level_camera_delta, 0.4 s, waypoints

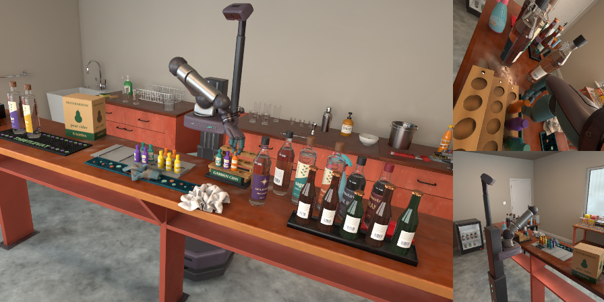R 91 525 1384, 0 100 0, 62 0 -79, 9, tips 14 33 124, 24 57 126, 6 58 125, -10 42 57, -22 41 52. Base. Camera 674, 3 35 93, 100 -9 0

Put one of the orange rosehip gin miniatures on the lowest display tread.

R501510500500500500491t502509498i499494498m501498499r500499500l500500500 B500500500
